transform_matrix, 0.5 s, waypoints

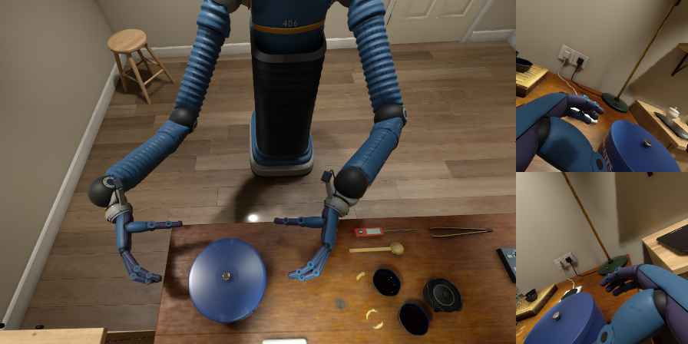R 962 -380 131, 24 92 -30, 97 -24 3, 116, tips 15 -27 139, 23 111 143, 6 111 142, -11 112 137. L 964 -82 133, 22 -93 -31, -98 -22 -4, 116, tips 15 27 139, 23 -111 143, 6 -111 142, -11 -112 137. Camera 1132 -131 767, -52 -2 -85, 2 100 -4
right matrix: 0.043 0.969 0.242 0.962 0.295 -0.244 0.924 -0.380 0.955 0.032 -0.296 0.131; gripper: 0.116; thumb: 0.015 -0.027 0.139; index: 0.023 0.111 0.143; middle: 0.006 0.111 0.142; ring: -0.011 0.112 0.137
left matrix: 0.034 -0.976 0.216 0.964 -0.309 -0.216 -0.926 -0.082 0.950 -0.035 -0.309 0.133; gripper: 0.116; thumb: 0.015 0.027 0.139; index: 0.023 -0.111 0.143; middle: 0.006 -0.111 0.142; ring: -0.011 -0.112 0.137

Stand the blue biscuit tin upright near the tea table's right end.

done
